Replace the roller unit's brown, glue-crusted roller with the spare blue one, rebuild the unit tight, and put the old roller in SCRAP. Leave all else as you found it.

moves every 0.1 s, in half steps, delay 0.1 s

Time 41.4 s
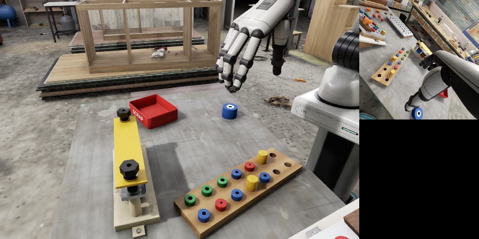C531 R551553396500600500417500445136t521485675i530648677m506649678r482650673l460647646e668466458

hold
B502503500
B507509500
R500500498 B513518500
B519528500
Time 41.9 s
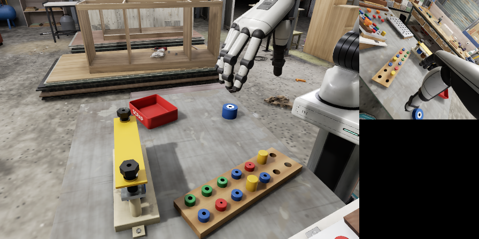C531 R551553392500600499417500445136t521484675i530648677m506649678r482650673l460647646e668466453

B525536500
B529542500
B533546500
B536550500
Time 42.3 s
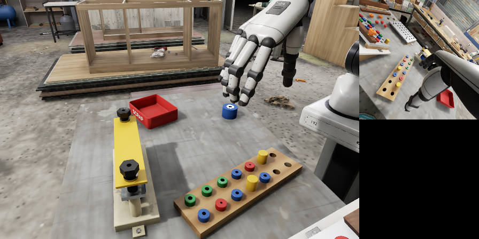C531 R550553369500600500417500445136t521484675i530648677m506649678r482650673l460647646e668466431

B537552500
B538554500
B537553500
B535549499
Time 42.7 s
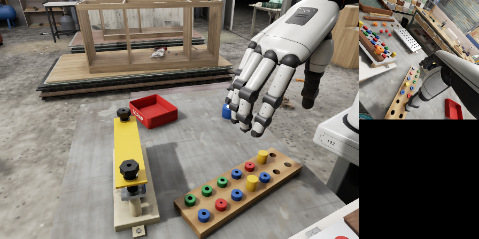C531 R549553340501600500417500445136t521484675i530648677m506649678r482650673l460647646e667466403

B532545499
B527539500
B523533500
B517525500
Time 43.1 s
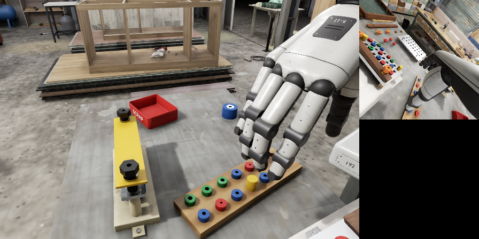C531 R548553319501600500417501445136t521484675i530648677m506649678r482650673l460647646e666466381

B511516500
hold
hold
hold
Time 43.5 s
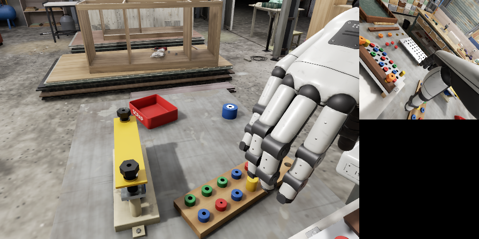C531 R548553314501600500417501445136t521484675i530648677m506649678r482650673l460647646e666466376

hold
hold
hold
hold
Rm500499500
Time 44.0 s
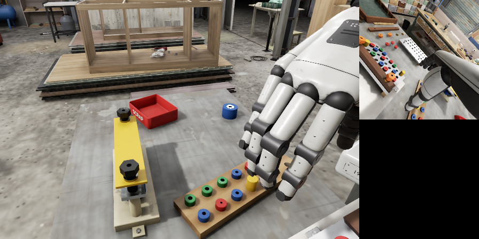C531 R548553314500600500417500445136t521484675i530648677m506649678r482650673l460647646e666466376

Ri498500500m500483501r500491501l500499501
Ri495500500m500438481r500454496l502475509
Ri493500499m502419447r502414462l507431500
Ri494500499m503438436r503424433l510412463
Rm503475453r503459430l507440435
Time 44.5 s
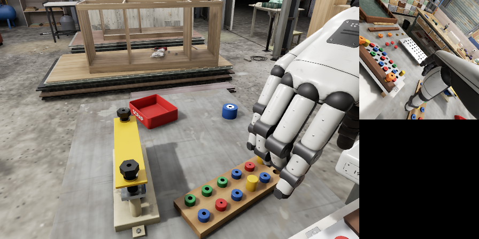C531 R548553314501600500417500445105t521484675i524648676m507574642r484578653l465596653e666466376

Rl502479442
Rm501498491l500500472
Rm500500494l501500496
Rr500500498l501500497
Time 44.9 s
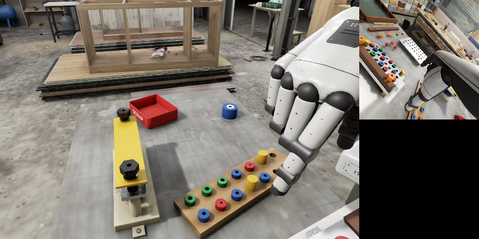C531 R548553314500600500417500445099t521484675i522648676m509561608r486557596l469555587e666466376

Rr500500498
Rt500501500i500495501
R495492503t500506501i500486502
R487482505t500512501i500482502
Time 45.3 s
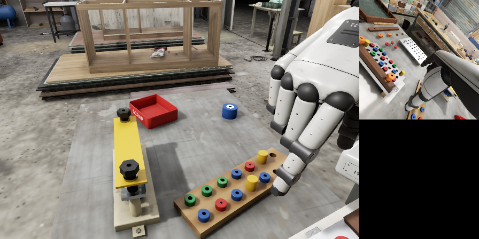C531 R548553314501600500417500445097t522485675i522645677m509562606r486557594l470555585e666466376

R467486509500514500500t500515501i500484501
R444500513500532500500t500513500i500487500
R420510520500542500500t500513500i500488500
R403514524500548502500t499513500i499488500
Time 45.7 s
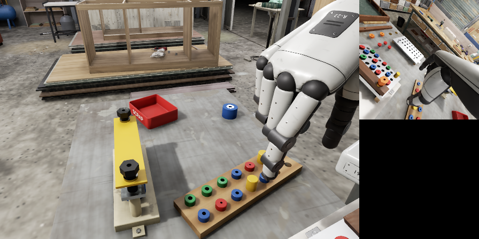C531 R539551316501600500409501459070t522502677i522624678m509562606r486557594l470555585e658464373

R395516527500552502500t499513500i499488500
R393516528502554502500t500512500i500488500
R393514528503554504500t500510500i500488500
R393514526503552504500t500510500i500489500
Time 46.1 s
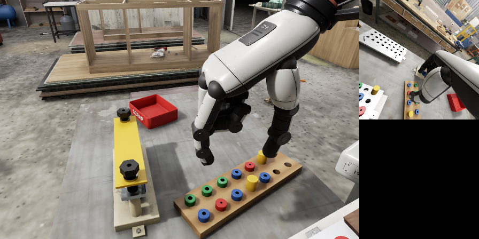C531 R516555322502600499400502497046t521518677i521609678m509562606r486557594l470555585e638464365

R393514528503552504500t500510500i500495500
R391516528503552504500t500510500i500496500
R395516527503550505500t501500500i500496500
R403514524503548505500t501515497i502480496m500500497r500501497l500501498
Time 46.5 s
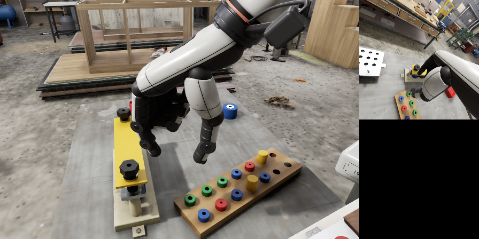C531 R492558327502600499406502535031t521529677i522601678m509562605r486557594l470555585e616471357

R424510519503538504500t500502500i500499500m500500501r499500500l501500500
R448506515502526502500t499503500m500500501r500500501
R473502509501516504500l500500501
R491500504
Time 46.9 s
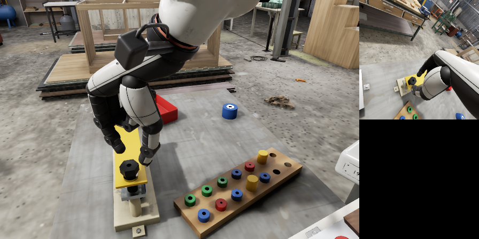C531 R477561331501600500418501558025t521534676i522598678m509562606r486557594l470555585e602478352

hold
hold
R502498500
hold
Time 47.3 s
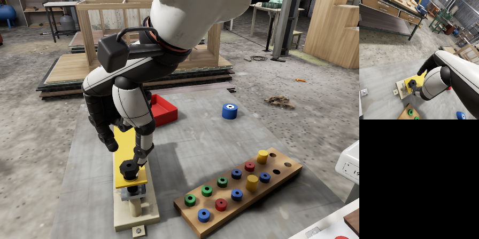C531 R477561331500600500419500559026t521533676i522599678m509562606r486557594l469556585e602478352

hold
R504496501
hold
R502496502
hold
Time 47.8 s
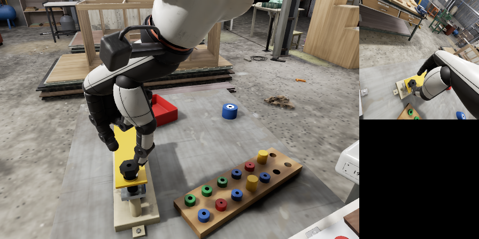C531 R477560331500600500419500559026t521533676i522599678m509562606r486557594l469556585e603478352

hold
R502514500500482500500i499499500
R502530498500462500500t501506500i500493499m500500499r500500499l501500499
R504538499500456500500t501502501i500498500m499500500r499500500l501500500
R504534499500460500500t501505500i501494499m500500499r500500499l500500499
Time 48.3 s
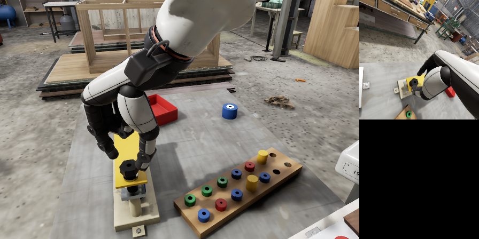C531 R477566331500600501408500539020t522537676i522595678m509562605r486557594l470556584e605476354

R502518500498476500500t501512497i501488497m500500496r500500496l500500497
R502506502t499504500i499496500m500500501r500500501l500499500
Rt499498500i499499501m500500502r500500501l501500501
Rt500501500i500502501m500500502
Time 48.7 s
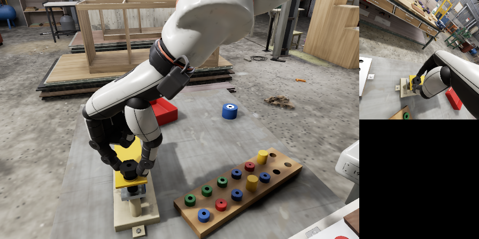C531 R477569330500600500404500529015t521539676i522591678m509561605r486557593l470555584e605476356

Rt501512497i502491497m500500497r500501497l500501498
Rt502524494i503479493m500499495r500500496l501500496
Rt502525493i503479493m500500495r500500496l501501496
R500496500500496500500i502481494m500500495r500500496l501501496
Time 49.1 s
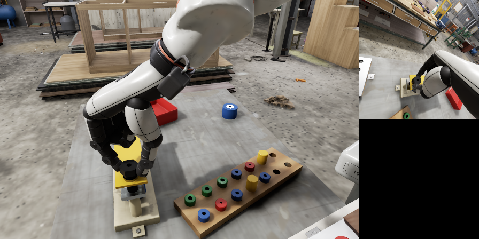C531 R477569331500600500404500529011t522542676i523586676m509561601r486557590l470556581e605476356

R500496500500478500500m500500495r500500496l501501496
R500496500500462500500m500500496r500501496
R500498502500454500500m500500496r500501496l500501497
R500498502498452500500m500500496r500501496l500501497
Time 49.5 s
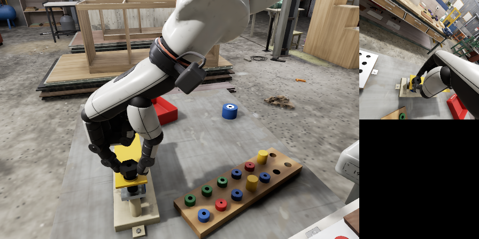C531 R477569330501600501400501505011t522542676i522586677m509562595r486558585l470557577e606475358

R500496502498454500500
R500498502498454500500m500501496r499501497l500501497
R500498502498454500500
R500496502498456500500
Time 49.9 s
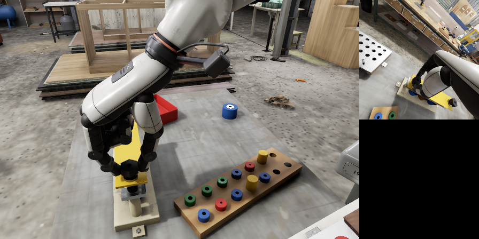C531 R477569330501600501405501470011t522542676i522587677m509562590r486558581l469559573e605475362

R502498502498456500500t501523493m500502498r500502498
R500498502498450500500
R500496502498448500500
R500496502496446501500
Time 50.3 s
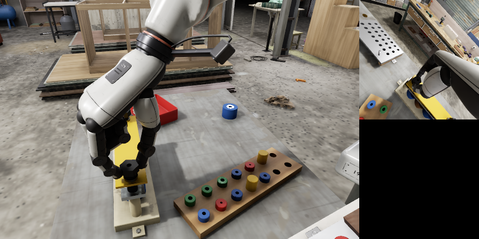C531 R477569330500600501421501438012t522542676i522587677m509564589r486560580l469559572e600478364

R500498502498440498500
R502498502498432498500
R502498502498424498500t500520494i503483494r499501500
R502496502498444498500t500509498i501492498
